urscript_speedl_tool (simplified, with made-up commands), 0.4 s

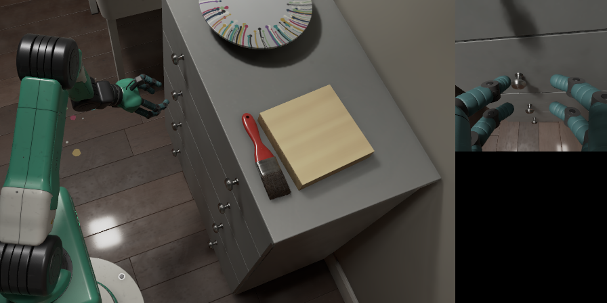R -78 1243 743, 71 59 37, 40 8 -91, 44, tips 18 -30 146, 18 30 146, -18 30 146, -18 -30 146. Camera 1964, 9 90 42, 99 -10 0

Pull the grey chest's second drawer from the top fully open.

speedl(in_tool([-0.077, -0.055, 0.124, 0.00, 0.03, 0.13]), a=5)
rq_move(165)
set_thumb([0.000, 0.000, 0.000])
set_index([0.000, 0.000, 0.000])
set_middle([0.000, 0.000, 0.000])
set_ring([0.000, 0.000, 0.000])
